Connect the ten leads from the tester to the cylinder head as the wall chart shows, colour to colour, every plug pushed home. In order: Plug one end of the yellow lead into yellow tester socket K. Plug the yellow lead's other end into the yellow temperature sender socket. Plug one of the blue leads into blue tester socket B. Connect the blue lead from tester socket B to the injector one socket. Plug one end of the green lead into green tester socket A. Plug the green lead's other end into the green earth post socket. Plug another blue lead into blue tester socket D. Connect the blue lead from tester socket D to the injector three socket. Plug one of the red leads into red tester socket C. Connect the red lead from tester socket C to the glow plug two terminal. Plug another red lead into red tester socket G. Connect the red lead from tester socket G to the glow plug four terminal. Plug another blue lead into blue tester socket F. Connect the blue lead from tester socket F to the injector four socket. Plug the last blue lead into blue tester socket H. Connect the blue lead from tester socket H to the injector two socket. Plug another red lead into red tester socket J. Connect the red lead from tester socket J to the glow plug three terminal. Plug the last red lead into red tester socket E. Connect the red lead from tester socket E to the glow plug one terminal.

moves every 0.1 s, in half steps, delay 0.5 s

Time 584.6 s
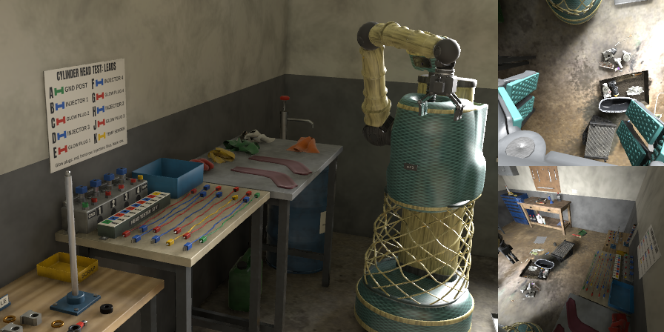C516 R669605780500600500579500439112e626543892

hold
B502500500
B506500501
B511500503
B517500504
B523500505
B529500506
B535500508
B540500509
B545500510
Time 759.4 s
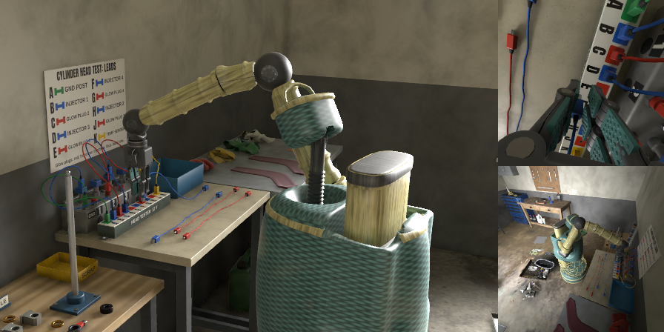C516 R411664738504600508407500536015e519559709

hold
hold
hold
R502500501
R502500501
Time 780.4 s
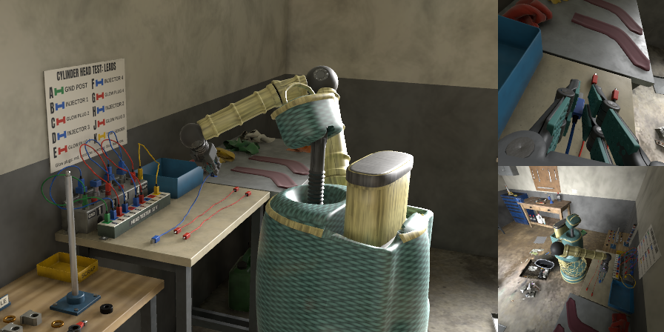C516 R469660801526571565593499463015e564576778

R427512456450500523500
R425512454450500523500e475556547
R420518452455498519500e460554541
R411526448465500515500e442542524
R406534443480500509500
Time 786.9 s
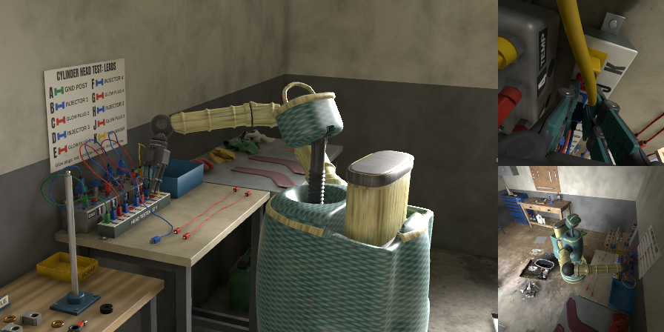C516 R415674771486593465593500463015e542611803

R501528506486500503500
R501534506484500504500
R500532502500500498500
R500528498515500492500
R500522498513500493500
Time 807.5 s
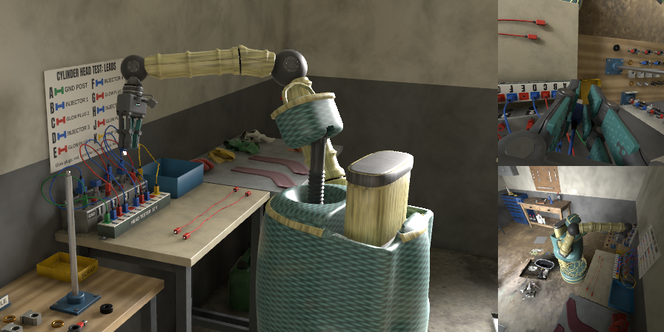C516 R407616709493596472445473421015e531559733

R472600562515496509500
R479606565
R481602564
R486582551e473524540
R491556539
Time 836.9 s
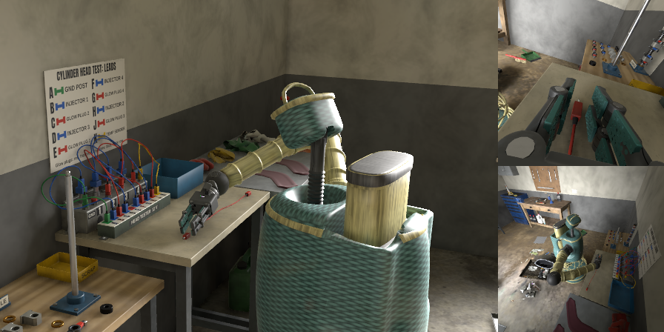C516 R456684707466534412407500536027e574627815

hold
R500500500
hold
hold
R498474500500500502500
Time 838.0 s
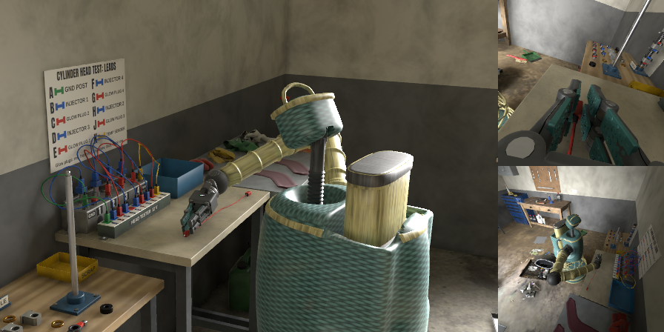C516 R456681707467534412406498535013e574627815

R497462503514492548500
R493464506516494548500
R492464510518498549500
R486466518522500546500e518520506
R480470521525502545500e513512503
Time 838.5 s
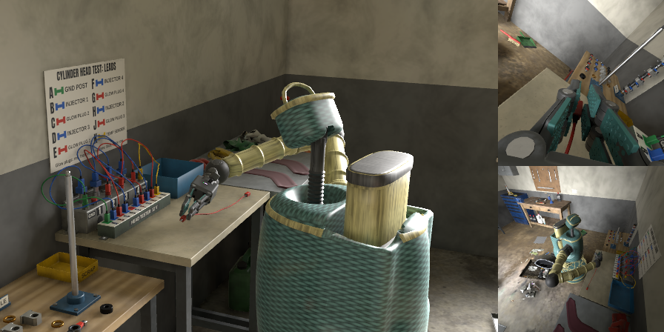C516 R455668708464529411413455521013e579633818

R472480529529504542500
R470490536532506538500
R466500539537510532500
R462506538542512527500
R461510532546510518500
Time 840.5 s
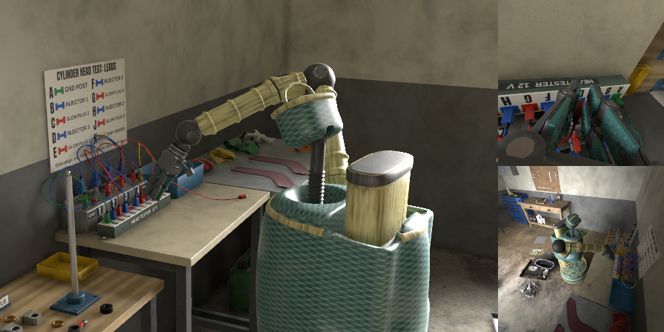C516 R422665733454588491459470414013e556571769

R476514512502500500500e474510502
R493504504
hold
hold
hold
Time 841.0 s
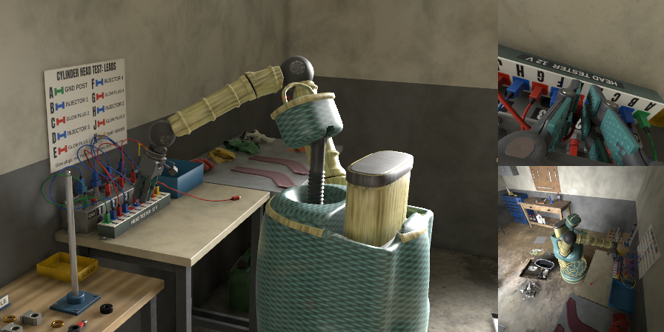C516 R413669737468594512464499407013e540566756

hold
R502498501
hold
R502498501
R500498500
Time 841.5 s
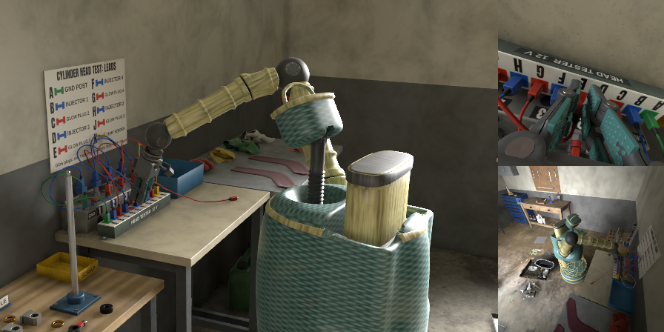C516 R411670738468594512464500407013e536568756

hold
hold
R496508499500502500500
R492516500
R490516502
R491512504
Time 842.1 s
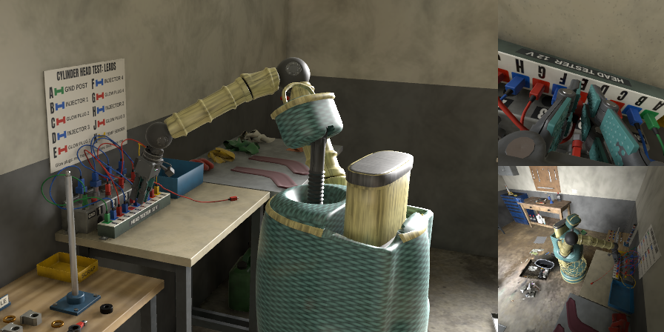C516 R411670738468594512464500407013e537568756

R496510501
R500510498
R500514498
R500518498
R500522498
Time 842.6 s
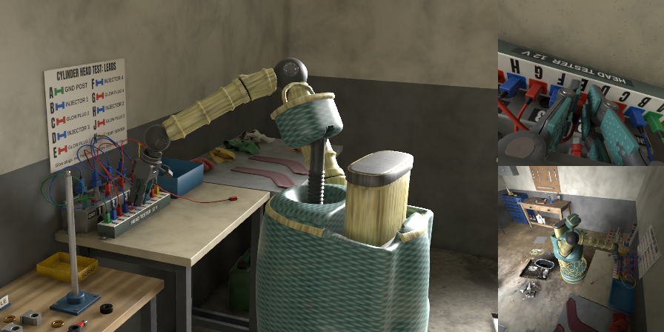C516 R409672738468594513463500407013e535568755

R498524499
R498520499499500494500
R498512499496500491500
R498508500497500495500
R500504500500500500500
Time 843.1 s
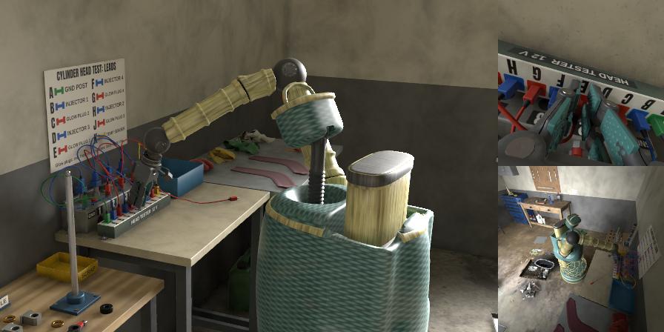C516 R409674739467593513463500407013e534568755

Re499502504
R498502499500500500500
R500502500
hold
hold
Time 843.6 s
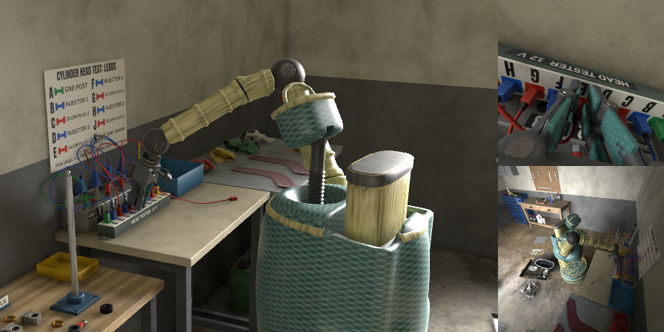C516 R409675739468594513463500407013e533568755

R498502500500500498510
hold
R500502500500500500500
hold
R503494497
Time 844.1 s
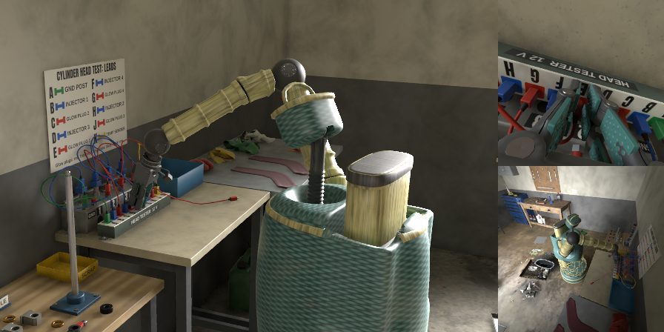C516 R409675739467594513463500407013e533568755

R513474493
R531450484500500498500
R562440475502496491500
R585444467503490481500e563484503
R596454462503484468500e546494509
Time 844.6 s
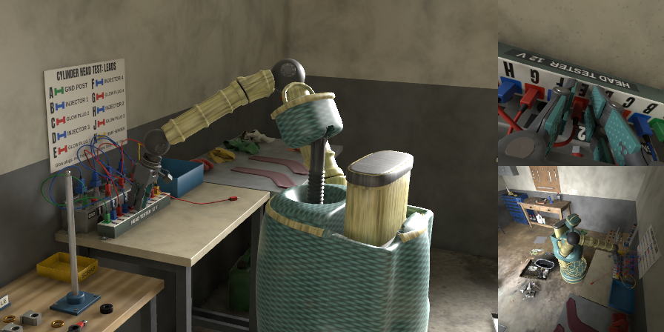C516 R409676739468594513463500407023e533569755

R598462464504482456500e526496504
R600468471505480452500
R599472484505478452500
R594484520504478450500
R582496556504478450540e496516528
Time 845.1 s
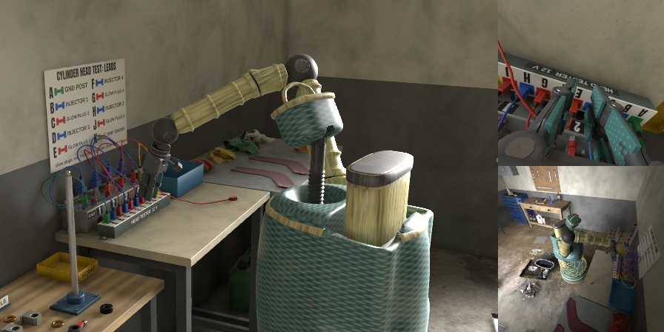C516 R424663733476596513468505405023e547564755

R566506583504480450540e486524536
R558510595504478450540e477524532
R554512594507478451500e474522527
R552512594507478451500e475520523
R552512596507478451500e475522523
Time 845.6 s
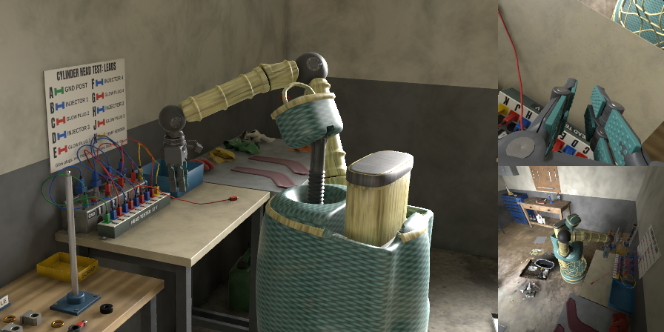C516 R448656730510598516489517402023e551563755

R552512596507478451500e473506500
R552512596507478451500e467482457
R552512594507478451500e457466424
R551520590507478451500e442468413
R549532591507478453500e425478411
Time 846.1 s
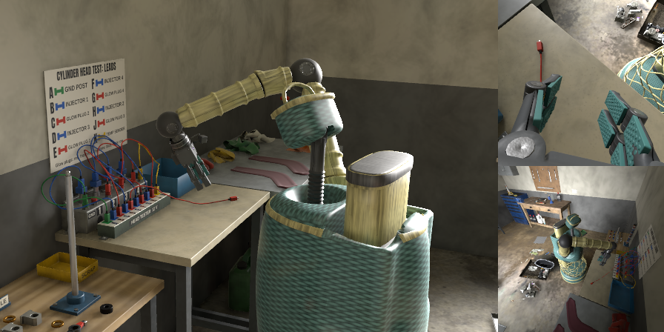C516 R464658754547584526518520404064e548570765

R546548586508478457500e417496430
R538556573506482464500e412510443
R523540544503488479500e439510461
hold
hold
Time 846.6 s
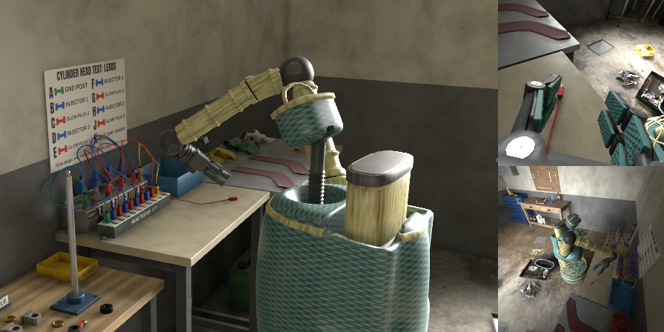C516 R478662780572556541543510410064e538566754

R500500500
R498502500
hold
R503508503501500498463
R509522510
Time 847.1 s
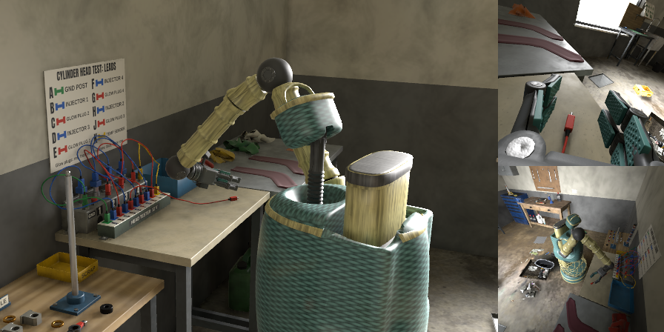C516 R486672795578535552555501417064e522566741

R509534512500502498500
R506542509
R503542503e478520518
R502534500e481518517
R502520500500500500500e488512509
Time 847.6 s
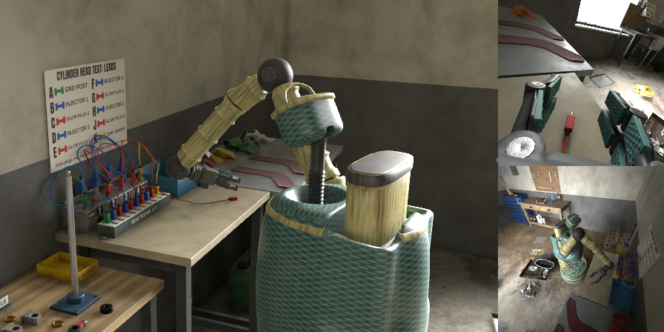C516 R486673795578534552555501417063e521567742

R500510498e493506504
R500504498
R500500500
R500500500500500500473
hold
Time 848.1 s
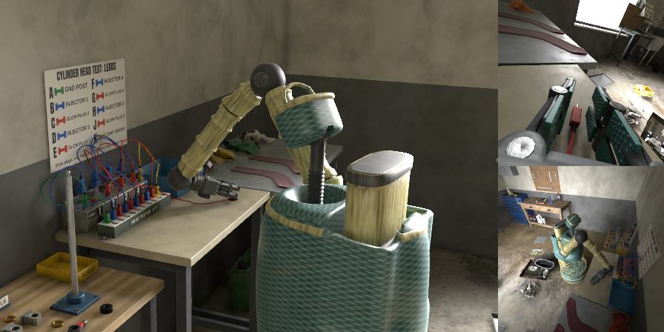C516 R487683797579533551555500416027e516571746

hold
hold
hold
hold
R489472488499500502500
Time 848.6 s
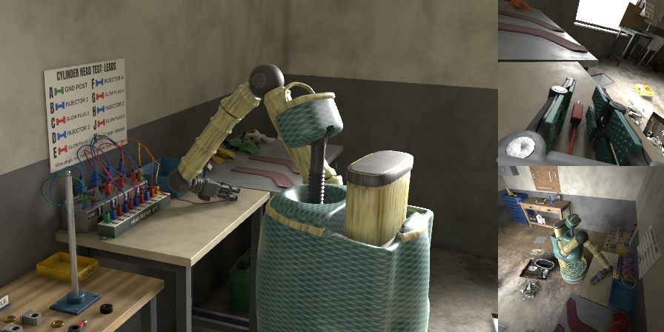C516 R487684797579533551555500416015e515572746

R473444474495498505500
R456420455486494512500e554462477
R445414445476490518500e575460488
R436418440471490524500e572466493
R427424429469490526500e559476496
R422428424469488526500e548484501
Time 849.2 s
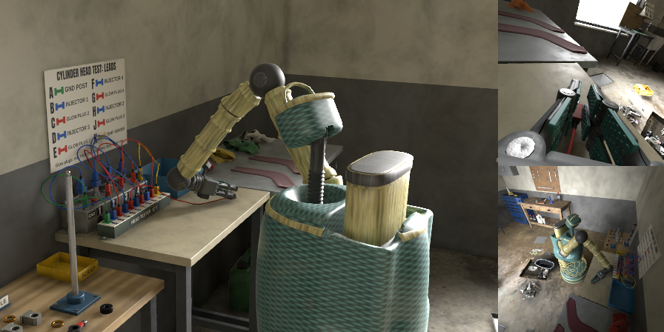C516 R485679795578536551555500417013e518569743

R422430424469488524500e538490505
R424430424469488524500e527494508
R422430424469490526500e521496509
R422430424469490526500e513500511
R422432424469488526500
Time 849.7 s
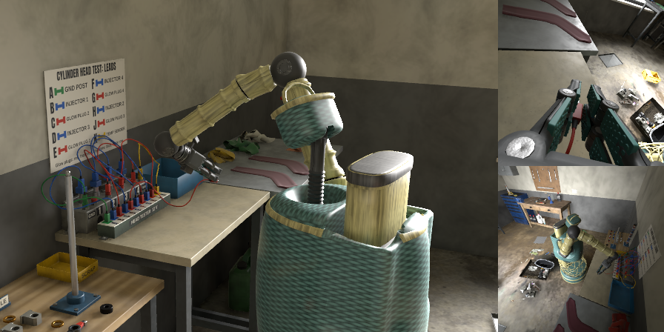C516 R467657777562563546565492424013e535561741

R419432423467488527500
R419430423467488527500
R422430424467488525500
R420432425469488524500e479514515
R418438425469488526500e471518517
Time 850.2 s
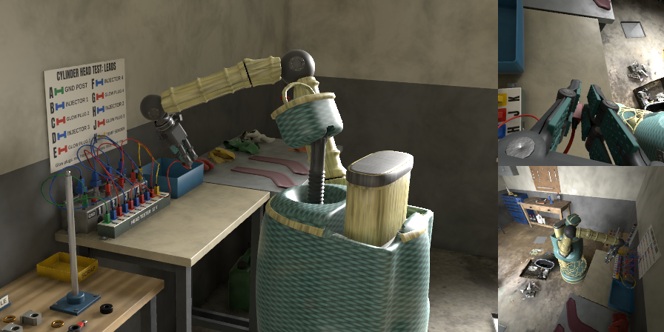C516 R448640758543584533574488434013e539560742

R412444425467488527500
R400462430467488527500
R391484434467490527500
R394522446467490527500
R405554457469488526500
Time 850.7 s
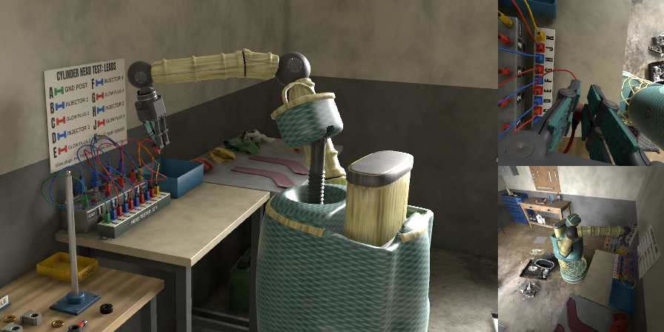C516 R424619735517598508585489448013e534563744

R437590478473490523500
R468616497478494518500e496546577
R482626513486496512500e494544567
R477624524e478542546
R457604541e460546530
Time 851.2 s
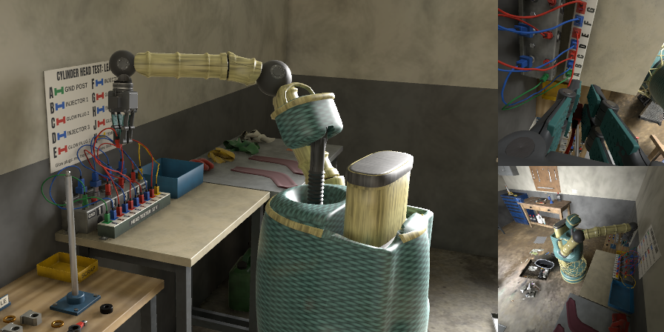C516 R398619718495598480592496460013e519572749

R442578557e449550521
R444554559e454546515
R460534545
R480514521
R493504506
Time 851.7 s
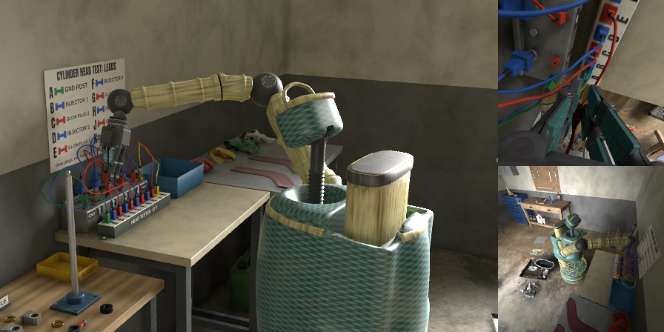C516 R390648721488595469593500464013e516581762

R498500499
hold
hold
R499506496500502500500
R499510494
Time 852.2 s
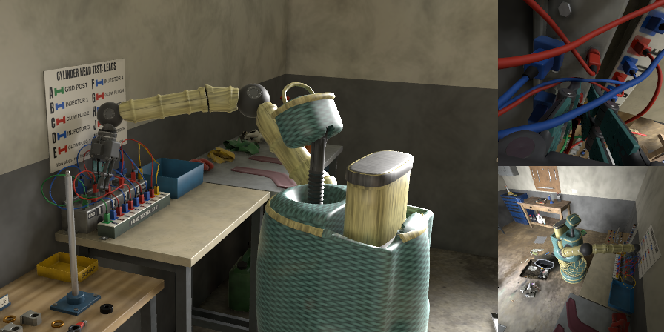C516 R380658732488594469593500464013e505591765

R498512490
R498512490
R499510494
R500510500
R501514504
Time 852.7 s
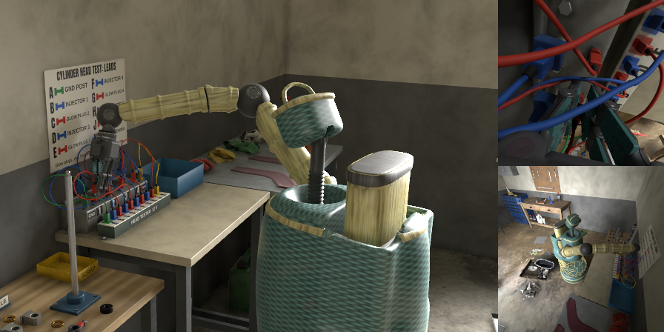C516 R379659731488595470593500463013e505591765

R501518504500500500500
R500522502
R500522502
R500522500507500496500
R500514500509500496500
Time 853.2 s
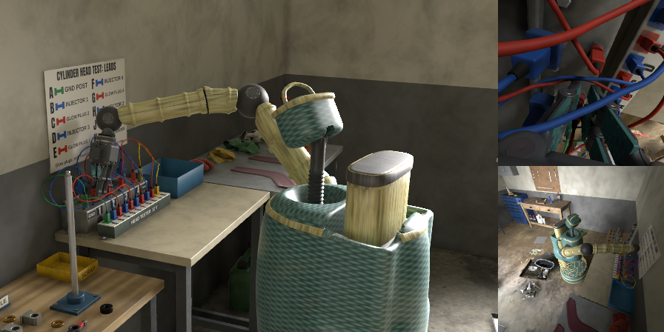C516 R379662730487594469593500463013e504592765

R500508502505500497500
R500504502500500498500
R501502504
R500502502500500500500
hold
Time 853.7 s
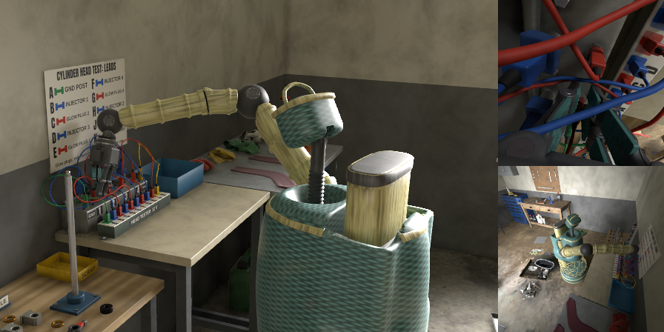C516 R379663730487595470593501463013e504592765

hold
R500502502502500500510
hold
hold
hold
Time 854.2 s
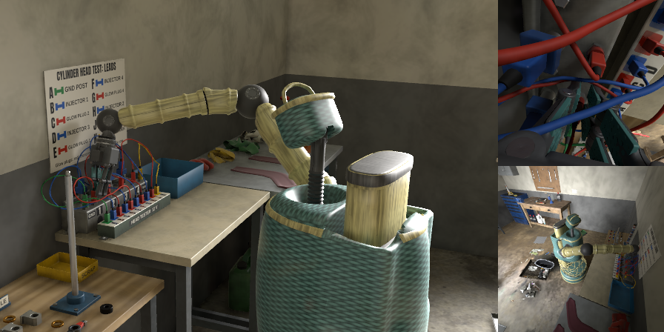C516 R379663730487594469593501463013e504592765

R504484499
R513456503
R532438486
R556436451
R562430433
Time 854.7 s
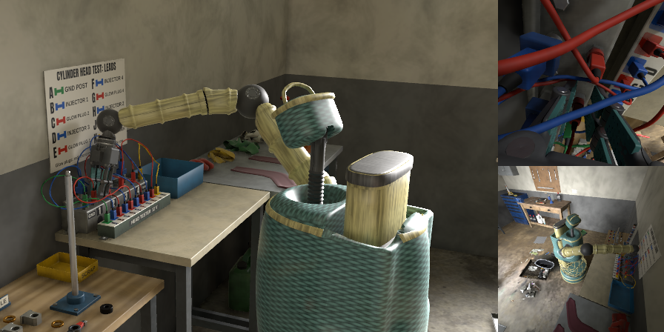C516 R379664730487594470593501463023e504592765

R552408442e547456480
R535392465
R519382483500500500500
R514384488512500505500
R516406490532500513500
